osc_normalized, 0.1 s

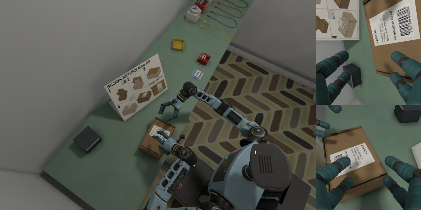R 547 -17 168, 10 82 -57, 99 -12 0, 50, tips 18 -34 131, 19 32 132, -19 32 132, -19 -32 131. L 475 123 183, 75 -5 -66, -65 4 -75, 61, tips 19 41 131, 19 -37 131, -19 -37 131, -19 43 131. Base. Camera 372 364 1094, 24 -39 -89, -76 -65 8

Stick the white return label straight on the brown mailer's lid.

[-0.051, -0.117, 0.040, -0.029, 0.005, -0.048, -0.02, 0.000, 0.000, 0.000, 0.000, 0.000, 0.000, 0.000, 0.000, 0.000, 0.000, 0.000, 0.000, -0.002, 0.075, 0.041, -0.002, -0.014, -0.001, -0.04, 0.000, 0.000, 0.000, 0.000, 0.000, 0.000, 0.000, 0.000, 0.000, 0.000, 0.000, 0.000, 0.000, 0.000, 0.000]
